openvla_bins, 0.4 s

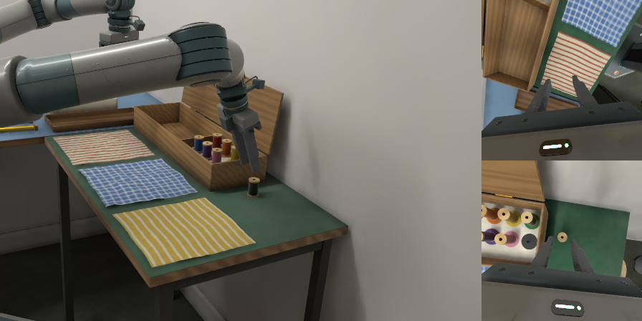R 24 7 1411, 21 83 52, 52 36 -78, 44. L -373 -233 1654, -8 93 37, -47 29 -83, 54. Base. Camera 1382, 8 -93 -37

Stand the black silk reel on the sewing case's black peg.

134 154 143 128 128 128 88 128 128 128 128 128 128 108 128 128 128
